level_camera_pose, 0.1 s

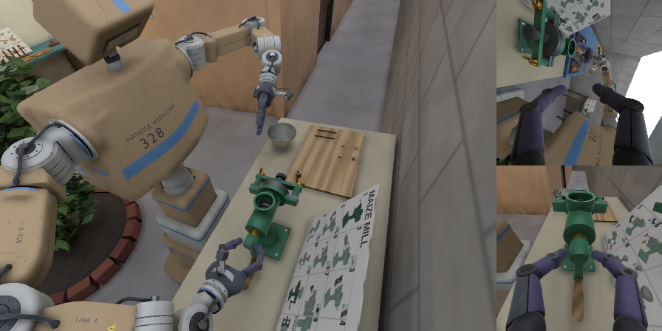R -86 586 269, 39 43 82, 90 1 -43, 39, tips 0 -28 146, 0 28 147. L -30 429 569, -25 38 -89, 9 -90 -42, 41, tips 0 29 146, 0 -29 146. Base. Camera 754, -10 72 69, 99 14 0
R479647317539543582590501457039t500500500i500500500 L493607392475538411509410458041t500500500i500500500 B500500500

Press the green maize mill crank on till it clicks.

R479646318539542582590500456039 L493607392475538411509409458041
